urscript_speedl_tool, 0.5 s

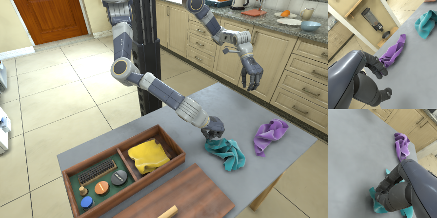R 180 598 522, 5 100 2, 93 -5 38, 0, tips 15 37 123, 18 48 125, 5 43 123, -10 43 56, -22 42 51. L 400 512 759, 5 98 -17, -29 17 94, 26, tips 15 -26 124, 23 -67 125, 6 -67 125, -10 -40 66, -22 -39 59. Base. Camera 654, -2 65 76, 100 3 0

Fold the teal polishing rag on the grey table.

speedl(in_tool([-0.004, 0.017, -0.103, -0.05, -0.03, 0.27]), a=5) # right
rq_move(255) # right
set_thumb([0.000, 0.000, 0.000]) # right
set_index([0.000, 0.000, 0.000]) # right
set_middle([0.000, 0.000, 0.000]) # right
set_ring([0.000, 0.000, 0.000]) # right
set_little([0.000, 0.000, 0.000]) # right
speedl(in_tool([0.000, 0.000, 0.000, 0.00, 0.00, 0.00]), a=5) # left
rq_move(185) # left
set_thumb([0.000, 0.000, 0.000]) # left
set_index([0.000, 0.000, 0.000]) # left
set_middle([0.000, 0.000, 0.000]) # left
set_ring([0.000, 0.000, 0.000]) # left
set_little([0.000, 0.000, 0.000]) # left
set_base([0.000, 0.000, 0.000])
